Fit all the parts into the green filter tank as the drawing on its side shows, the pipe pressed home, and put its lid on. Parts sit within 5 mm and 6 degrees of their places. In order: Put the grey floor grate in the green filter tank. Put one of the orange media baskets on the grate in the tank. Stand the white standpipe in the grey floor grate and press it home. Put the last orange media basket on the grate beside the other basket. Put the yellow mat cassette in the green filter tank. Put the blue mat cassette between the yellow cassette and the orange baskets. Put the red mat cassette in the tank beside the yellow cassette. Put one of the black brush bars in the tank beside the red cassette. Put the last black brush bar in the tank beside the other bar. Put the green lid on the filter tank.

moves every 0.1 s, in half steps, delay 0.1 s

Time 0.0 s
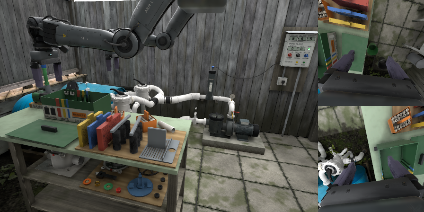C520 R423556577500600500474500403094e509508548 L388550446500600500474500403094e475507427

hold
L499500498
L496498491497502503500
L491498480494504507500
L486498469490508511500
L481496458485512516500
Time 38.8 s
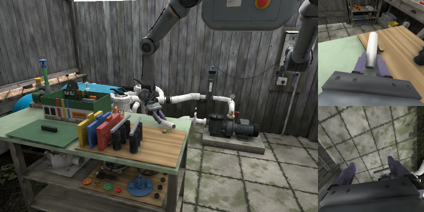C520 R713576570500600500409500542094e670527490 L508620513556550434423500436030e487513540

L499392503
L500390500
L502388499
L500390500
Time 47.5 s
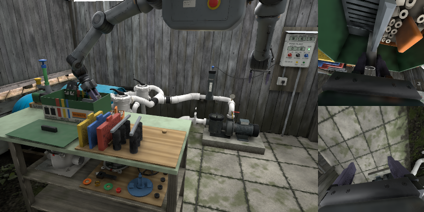C520 R673576580500600500409500542094e630527501 L404601543554583485525501597030e422485540

L500514500
hold
hold
hold
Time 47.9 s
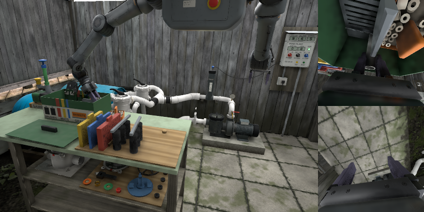C520 R673576581500600500409500542094e630527501 L404604543554583485525501597030e423489537

hold
hold
L502498499
hold
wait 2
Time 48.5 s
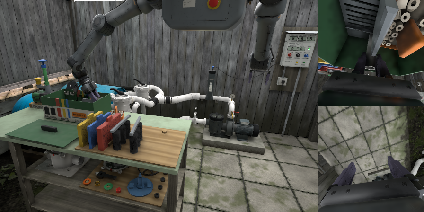C520 R673576581500600500409500542094e630527501 L404604543554583485525501597030e423489538

L502506499
L502512499
L500510500
hold
hold
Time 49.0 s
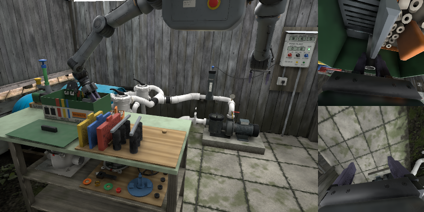C520 R673576580500600500409500542094e630527501 L405605543554583485525501597030e423491537

L500500500
L500502500
L500508500
L500516500
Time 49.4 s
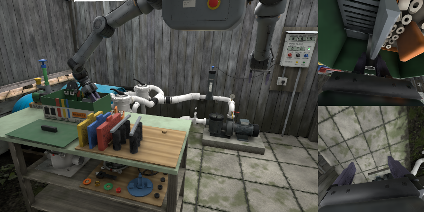C520 R673576581500600500409500542094e630527501 L404606543554583485525501597030e424491537

L502522499
L500520500
L500518500
hold
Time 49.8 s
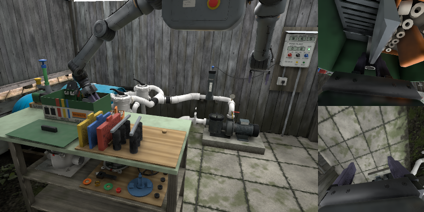C520 R673576581500600500409500542094e630527501 L404608543555582484525501597030e425496533

L504518498
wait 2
L504516498
hold
L504520498
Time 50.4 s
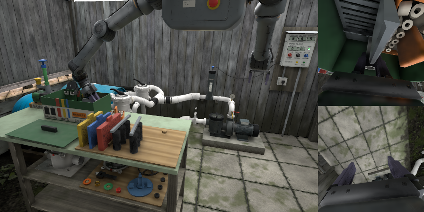C520 R673576581500600500409500542094e630527501 L404608543555582485525501597030e425496533

L504526498
L504528498e511524491
Le508518494
hold
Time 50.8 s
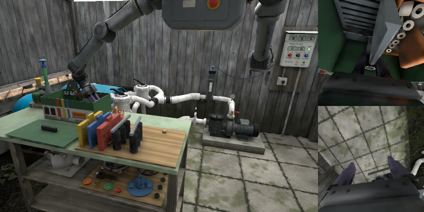C520 R673576581500600500409500542094e630527501 L404608543556582484526501597030e426498532

hold
L502512499502498504500
L502500499501500502500
L502496499500500500500
hold
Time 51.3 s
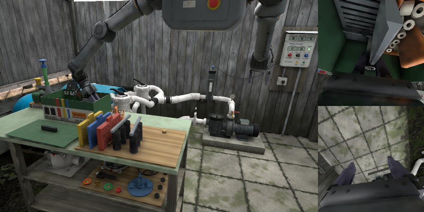C520 R673576580500600500409500542094e630527501 L404608543556582485525501597030e426497532

hold
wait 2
L500500500500500500500
hold
hold
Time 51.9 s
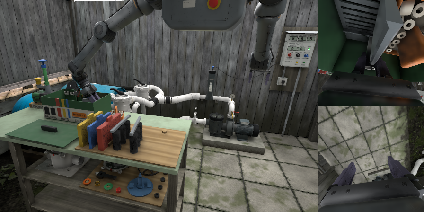C520 R673576581500600500409500542094e630527501 L404608543556582485525501597030e426497532

hold
L500500500500500500510
hold
hold
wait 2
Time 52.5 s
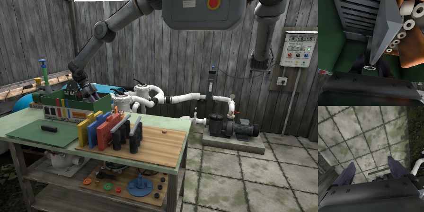C520 R673576581500600500409500542094e630527501 L404608543556582485525501597040e426497532

hold
L500494500
L503476501
L503452501
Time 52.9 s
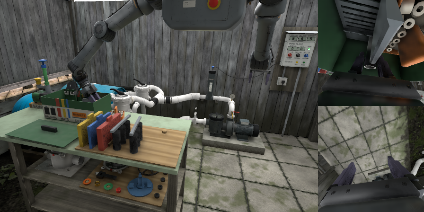C520 R673576580500600500409500542094e630527501 L405607543556582485525501597040e425497532

L501428502
L500412500
L498404501
L499412498
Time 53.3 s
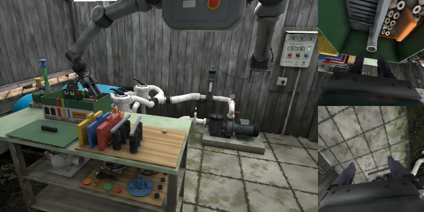C520 R673576581500600500409500542094e630527501 L405591543555582485525500597040e421478543

L501432497
L504456498
hold
L503496501
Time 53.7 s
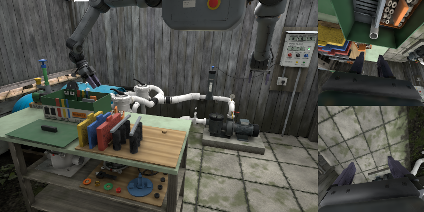C520 R673576581500600500409500542094e630527501 L405578543555582485525500597040e419458546

hold
hold
hold
hold
L498502501
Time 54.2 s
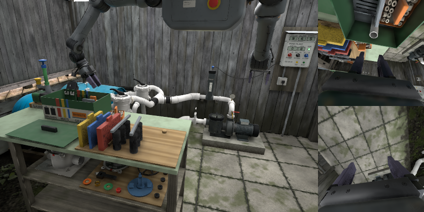C520 R673576581500600500409500542094e630527501 L405578543556582485525501597040e419457546

hold
hold
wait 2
L502502499503500501500
L506506499506502504500
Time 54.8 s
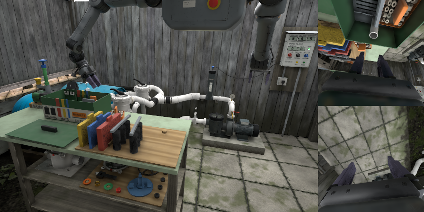C520 R673576581500600500409500542094e630527501 L405578543556582485525501597040e419458546

L513512499510506507500
L517516499515512509500
L522520494517516512500
L527520492516522517500e508472512
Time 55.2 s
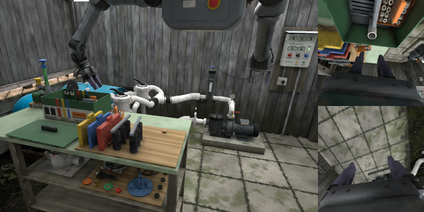C520 R673576581500600500409500542094e630527501 L407580543551585489530494595040e419454546

Re500502500 L536518488515530518500e510468517
L543514478513540518500e511468519
L547510474511550519500e515464524
L554506464504556518500e516474526
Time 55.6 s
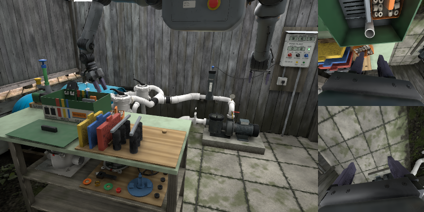C520 R673575581500600500409500542094e630527501 L415584540537592489552489585040e420448549

L556496459500562515500e521470532
L554488455497566512500e521478532
L552484454493566510500e524484533
L546482457494562505500e523490531
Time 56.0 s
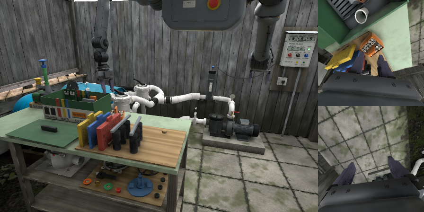C520 R673576581500600500409500542094e630527501 L427584531518596477585496552040e425442556

L540480462492554502500e518492525
L530482469491544500500e513494518
L519488480495530498500e511500515
L510492489497516499500e505496506
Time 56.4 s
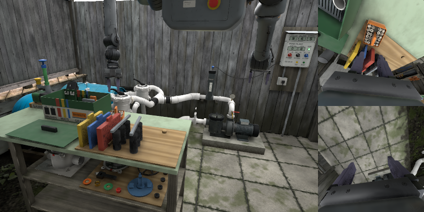C520 R673576581500600500409500542094e630527501 L435580523504594467599500513040e429440561

Le500496500
hold
hold
L500520500500500500503
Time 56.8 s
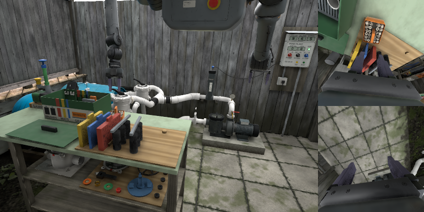C520 R673576581500600500409500542094e630527501 L437579521502594466600500506040e429439562

L500542500
L501564497
L500576500
L500568500500498500503
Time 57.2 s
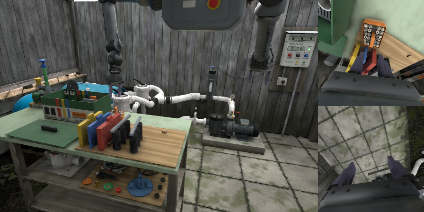C520 R673576581500600500409500542094e630527501 L437589521502594466600500506043e425448558

L500550500
L500526500
hold
hold
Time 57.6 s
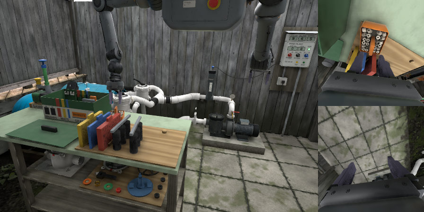C520 R673576580500600500409500542094e630527501 L437598521503594466600500506043e421459551

hold
L498512501498502501500
L498528501
L500538500
L500540500501500502466
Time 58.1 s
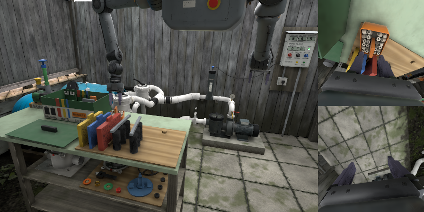C520 R673576581500600500409500542094e630527501 L437601521502594465600500506043e420462549

L500536500
L501530502
L500518500
hold
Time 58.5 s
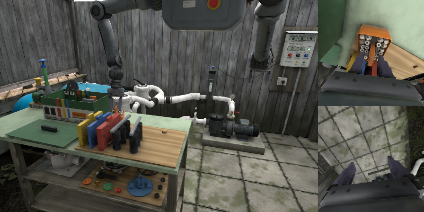C520 R673576580500600500409500542094e630527501 L437609521501594465600501506033e419470544

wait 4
L498498501
hold
L498498501
hold
hold
L498478501
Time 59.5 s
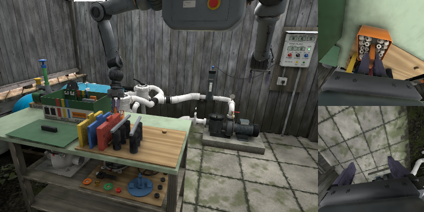C520 R673576580500600500409500542094e630527501 L437610521501594465600501506016e419471544

L498456501
L498430501
L500410500
L496398500
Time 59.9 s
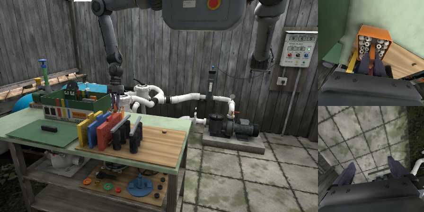C520 R673576580500600500409500542094e630527501 L436601521501594466600501506016e420462550

L488398503
L471406504498498501500
L458418508498494501500
L460444509500482500500
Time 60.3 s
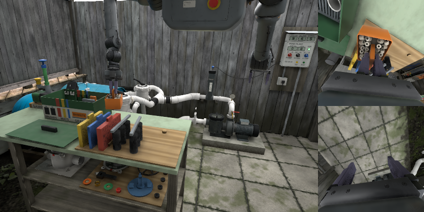C520 R673576581500600500409500542094e630527501 L433580522501594466600501506016e429440562

L468470508500470500500
L469484505500466500500
L466486507500466500500
L463488510500466500500
